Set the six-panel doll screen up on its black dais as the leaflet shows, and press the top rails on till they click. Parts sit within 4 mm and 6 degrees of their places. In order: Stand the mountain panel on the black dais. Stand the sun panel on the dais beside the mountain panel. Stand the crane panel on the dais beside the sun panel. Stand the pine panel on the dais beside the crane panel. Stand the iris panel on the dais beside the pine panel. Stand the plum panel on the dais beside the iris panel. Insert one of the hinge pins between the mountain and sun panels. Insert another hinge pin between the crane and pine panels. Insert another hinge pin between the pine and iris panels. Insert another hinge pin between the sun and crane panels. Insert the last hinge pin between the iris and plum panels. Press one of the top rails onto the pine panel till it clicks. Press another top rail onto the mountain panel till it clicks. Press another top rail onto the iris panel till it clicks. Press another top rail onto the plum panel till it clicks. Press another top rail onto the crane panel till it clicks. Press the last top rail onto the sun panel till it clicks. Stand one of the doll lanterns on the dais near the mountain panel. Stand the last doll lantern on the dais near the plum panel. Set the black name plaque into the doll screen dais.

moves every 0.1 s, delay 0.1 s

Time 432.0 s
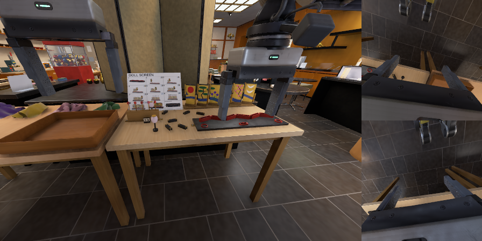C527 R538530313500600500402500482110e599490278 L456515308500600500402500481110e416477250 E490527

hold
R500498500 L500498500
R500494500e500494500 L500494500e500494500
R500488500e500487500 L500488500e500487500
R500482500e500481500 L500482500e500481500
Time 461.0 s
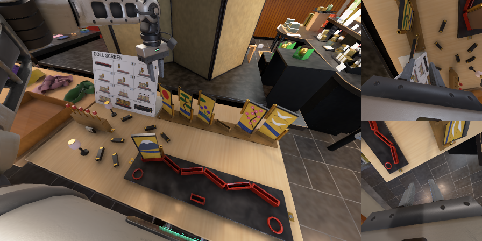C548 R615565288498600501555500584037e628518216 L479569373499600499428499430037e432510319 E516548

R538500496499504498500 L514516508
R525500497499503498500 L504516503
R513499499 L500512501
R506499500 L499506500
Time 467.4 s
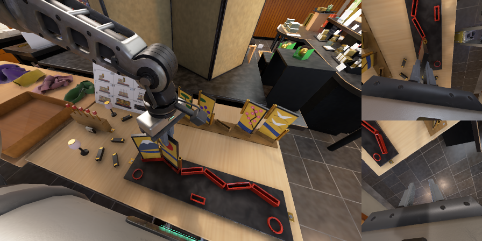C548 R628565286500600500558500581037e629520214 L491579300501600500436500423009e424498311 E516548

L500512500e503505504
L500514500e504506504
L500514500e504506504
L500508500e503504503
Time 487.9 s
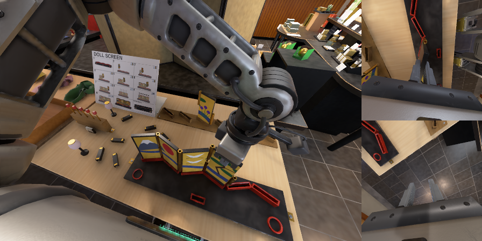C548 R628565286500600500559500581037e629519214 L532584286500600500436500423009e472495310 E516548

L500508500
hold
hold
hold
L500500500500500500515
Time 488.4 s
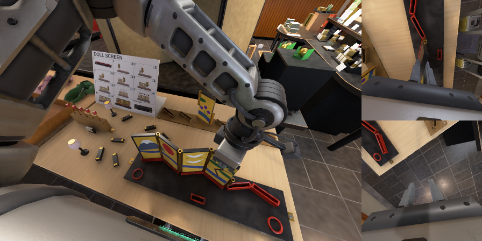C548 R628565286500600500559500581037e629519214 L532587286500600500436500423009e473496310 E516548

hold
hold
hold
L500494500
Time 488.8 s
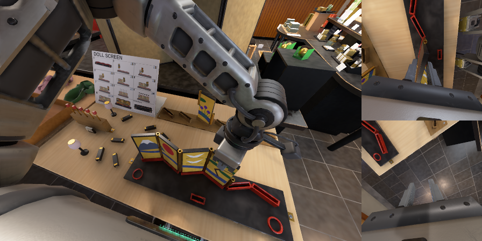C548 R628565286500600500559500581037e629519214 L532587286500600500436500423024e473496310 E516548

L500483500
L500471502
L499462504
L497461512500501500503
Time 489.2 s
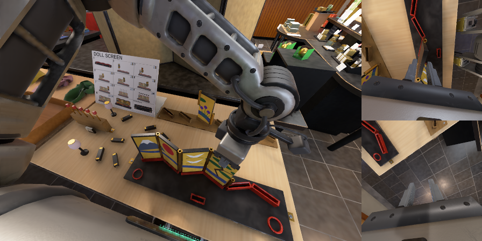C548 R628565286500600500559500581037e629519214 L532578287501600500436500423024e468492309 E516548

L494468524500502500500
L492479533
L492491534500501500500
L492498535500502501500e487506506
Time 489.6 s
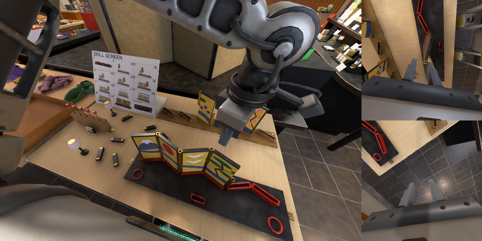C548 R628565286500600500559500581037e629519214 L529566296501600500435501424027e461490310 E516548

L492501539500502501500e488507506
L493502544500502500503e490510508
L494503550500502500500e492513509
L497503552500502500500
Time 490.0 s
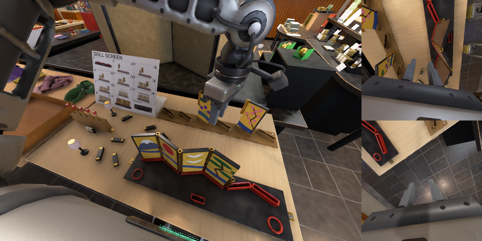C548 R628565286500600500559500581037e629519214 L526566313500600499432500426030e455494313 E516548

L500503552501502500500
L503502551501502500504
L505502551501502500500
L508502549500502500500
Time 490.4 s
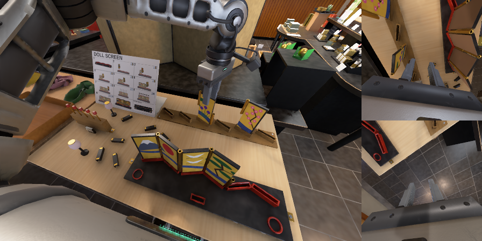C548 R628565286500600500559500581037e629519214 L526567338500600499430500429034e458503317 E516548

L511502546500502500500
L511505538
L509509528501501500500
L507513517
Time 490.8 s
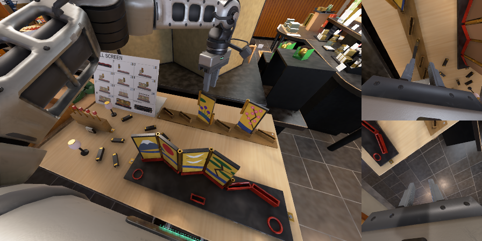C548 R628565286500600500559500581037e629519214 L529569357500600499429499430034e471512317 E516548

L504517507
L501515502
L500508500
L500503500
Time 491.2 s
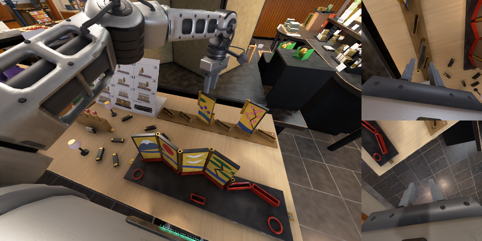C548 R628565286500600500559500581037e629519214 L531575360500600499428500430034e473516318 E516548

hold
hold
hold
L501508500
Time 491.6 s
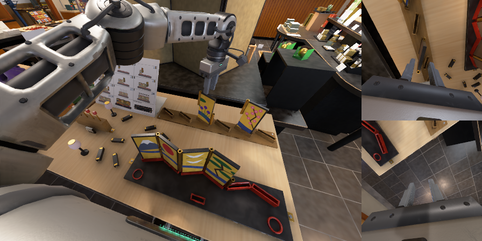C548 R628565286500600500559500581037e629519214 L531576360500600500428500430034e472516318 E516548

L502515499
L501518499
L501516500501500500500
L500515500
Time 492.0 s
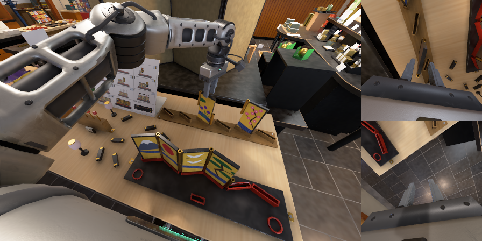C548 R628565286500600500559500581037e629519214 L531582360500600500428500430034e473519318 E516548

L500514500
L500513500
L500512500
L500507500
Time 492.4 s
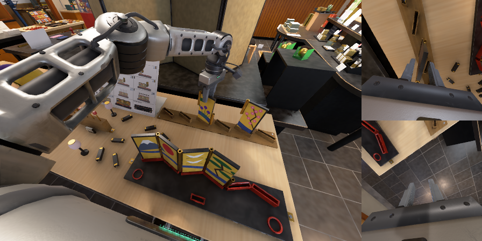C548 R628565286500600500559500581037e629519214 L531587360500600500428500430034e473521318 E516548

hold
hold
L500500500500500500466
hold
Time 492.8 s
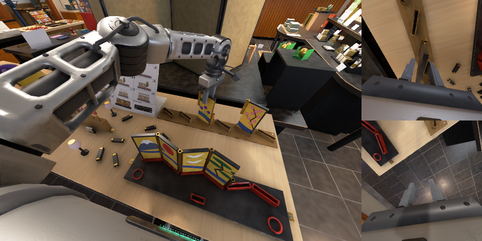C548 R628565286500600500559500581037e629519214 L531589360500600500428500430032e473522319 E516548

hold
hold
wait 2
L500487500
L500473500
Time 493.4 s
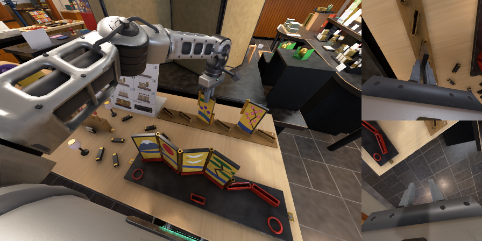C548 R628565286500600500559500581037e629519214 L531588360500600500428500430009e473521318 E516548

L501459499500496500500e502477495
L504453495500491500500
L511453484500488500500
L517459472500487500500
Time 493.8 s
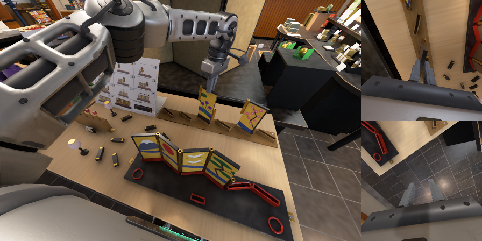C548 R628565286500600500559500581037e629519214 L532573359500600501433500426010e473513317 E516548

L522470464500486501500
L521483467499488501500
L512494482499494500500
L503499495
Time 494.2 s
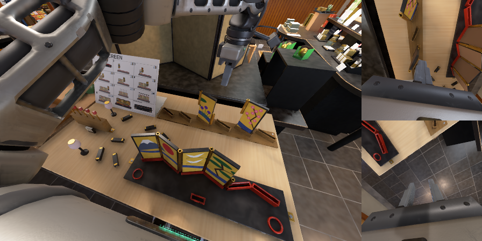C547 R628565286500600500559500581037e628519214 L541559345499600500449500414000e477504312 E516548

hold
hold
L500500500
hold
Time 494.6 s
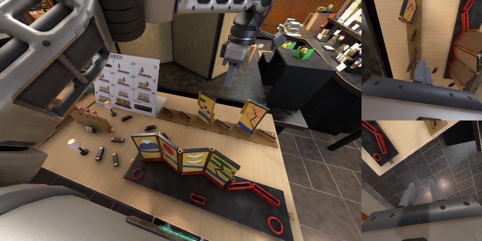C548 R628565286500600500559500581037e629519214 L541559344500600500449500414000e477504312 E516548

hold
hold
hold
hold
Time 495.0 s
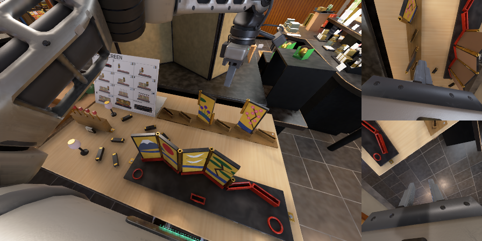C548 R628565286500600500559500581037e629519214 L541559344500600500449500414000e477504312 E516548

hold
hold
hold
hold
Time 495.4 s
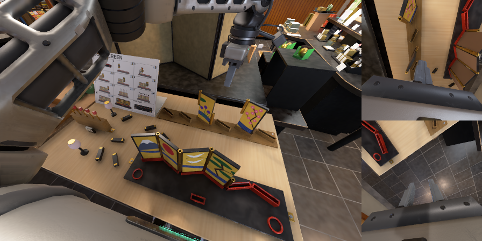C548 R628565286500600500559500581037e629519214 L541559344500600500449500414000e477504312 E516548

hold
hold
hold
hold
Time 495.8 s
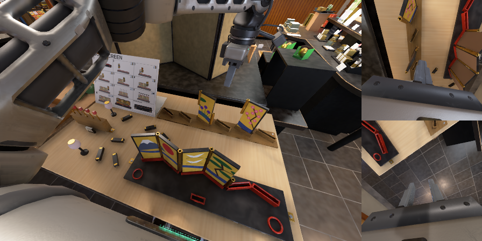C548 R628565286500600500559500581037e629519214 L541559344500600500449500414000e477504312 E516548

L497506505500502500510
L493512511500505500519
L488519518500509500500
L486524523500512500512
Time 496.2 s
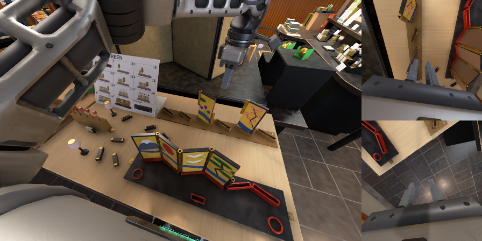C548 R628565286500600500559500581037e629519214 L539562347500600500445500417019e475507314 E516548

L485526524500513500500
L486524523500512500504
L489518517500509500500
L493512512501505500500
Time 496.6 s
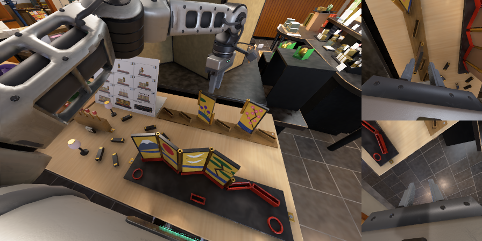C548 R628565286500600500559500581037e629519214 L533572356500600500432499427035e474513316 E516548

L496506506
L498502503500501500500
hold
hold
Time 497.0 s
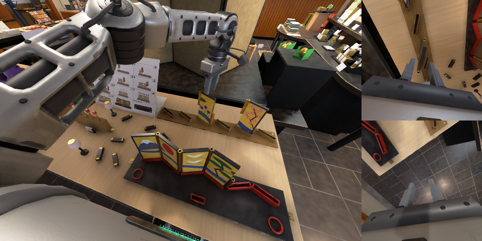C548 R628565286500600500559500581037e629519214 L531575360500600500428500430035e473516317 E516548

hold
L500508500
L500515500
L500517500
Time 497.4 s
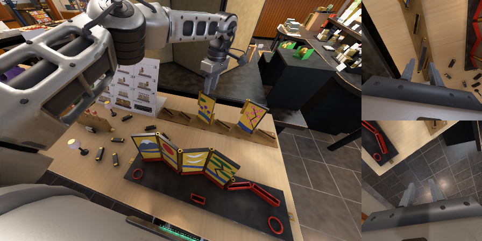C547 R628565286500600500559500581037e629519214 L531578360500600500428500430035e473517318 E516548

L500515500500501499500
L500515500
L500514500
L500513500
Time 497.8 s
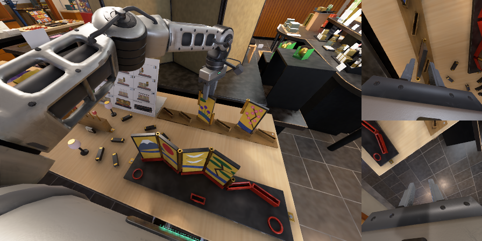C548 R628565286500600500559500581037e629519214 L531584360500600500428500431035e473520318 E516548

L500511499
L500507500
hold
hold
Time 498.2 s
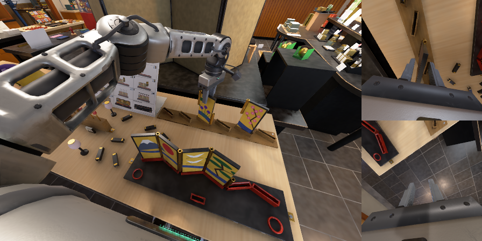C548 R628565286500600500559500581037e629519214 L531588360500600500428500431035e473522319 E516548

L500500500500500500465
hold
hold
hold
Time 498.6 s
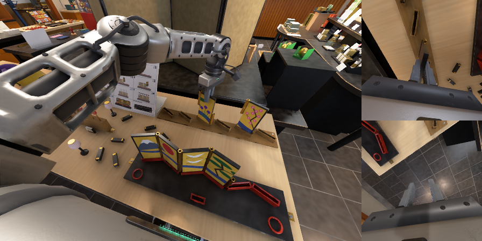C548 R628565286500600500559500581037e629519214 L531588360500600500428500431009e473522319 E516548

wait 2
L500487500
L500473500500499500500
L501459498500495500500
L504452494500491500500
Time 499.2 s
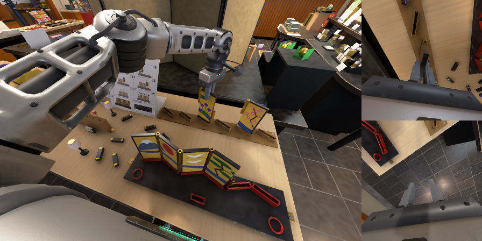C548 R628565286500600500559500581037e629519214 L531581360500600500429500430009e473517318 E516548

L511453484500489500500
L518460472500487500500
L522471464500486500500e508475489
L524480461500486500500
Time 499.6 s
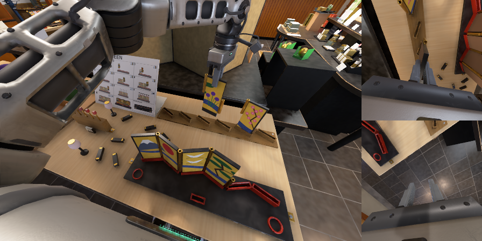C548 R628565286500600500559500581037e629519214 L536563353500600500440500420009e474509315 E516548

L523487463500487500500
L522491465500487500500
L522492461500486500500
L524491454500485500500
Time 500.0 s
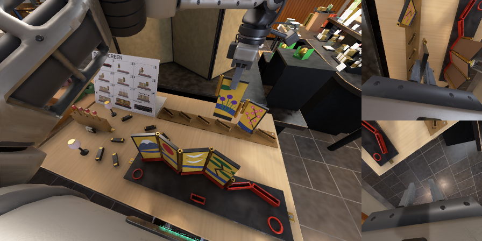C548 R628565286500600500559500581037e629519214 L547556335500600501460501408009e480500309 E516548

L522490450500484500500
L519490448500483500500
L515490447499484500500
L510490447499485500500
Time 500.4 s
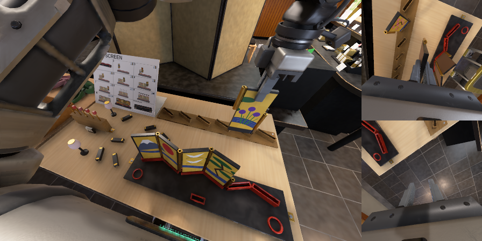C548 R628565286500600500559500581037e629519214 L555553316500600501480501402009e484495304 E516548

L503491450500486500500e503479482
L498492454500488500500
L494494461500490500500
L492499469499493500500
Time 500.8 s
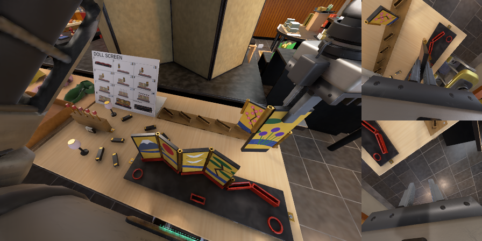C547 R628565286500600500559500581037e629519214 L557549294500600501501501400009e485487296 E516548

L491512474499496500500
L492524477
L495526486
L499522495
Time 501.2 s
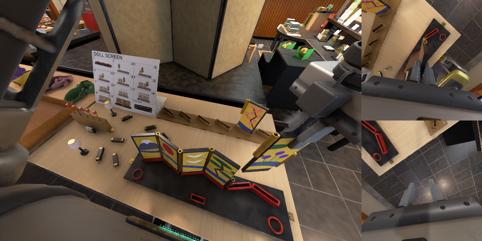C548 R628565286500600500559500581037e629519214 L553555281500600500508500400009e485485295 E516548

L500514499
L500506500
L500501500
L500500500
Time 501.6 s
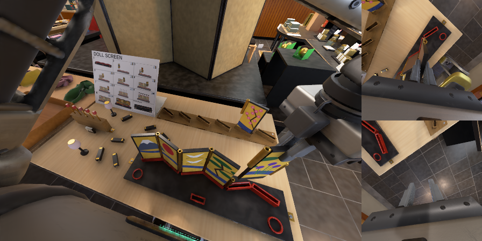C548 R628565286500600500559500581037e629519214 L553560280500600500508500400009e486486295 E516548

hold
L500500500
L500502500
L499510500
L498520499500501499500
L498527499
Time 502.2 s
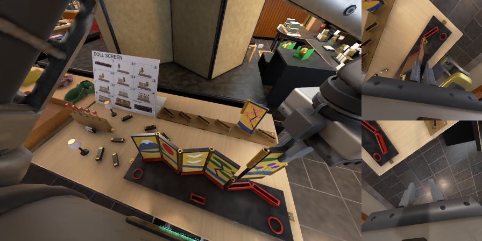C548 R628565286500600500559500581037e629519214 L553564280500600500507500400009e486487296 E516548

L498529500e507507501
L498527500
L499523500
L499518500
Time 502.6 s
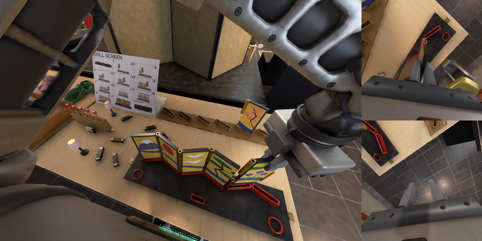C548 R628565286500600500559500581037e629519214 L552574280500600500507500400009e488490297 E516548

L499514500
L500512500
L500513500
L500514500e504511504
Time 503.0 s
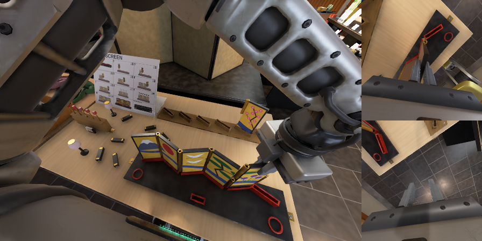C548 R628565286500600500559500581037e629519214 L552582280501600500507500400009e491494297 E516548

L500513500e503514507
L500508500e501510506
hold
hold
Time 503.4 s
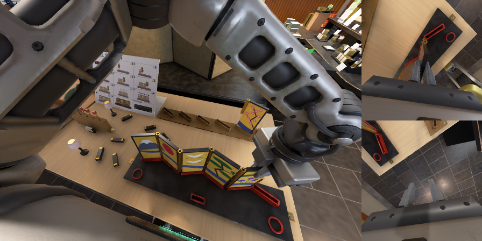C548 R628565286500600500559500581037e629519214 L552587280501600500507500400009e491497299 E516548

hold
L500500500500500500515
hold
hold
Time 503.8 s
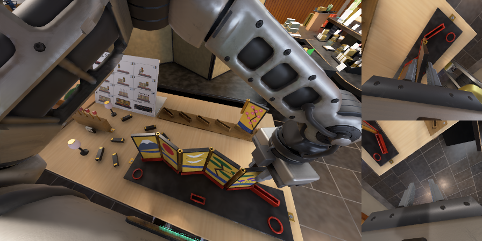C548 R628565286500600500559500581037e629519214 L552587280501600500507500400024e491497300 E516548

hold
L500493500
L500481500
L500468500
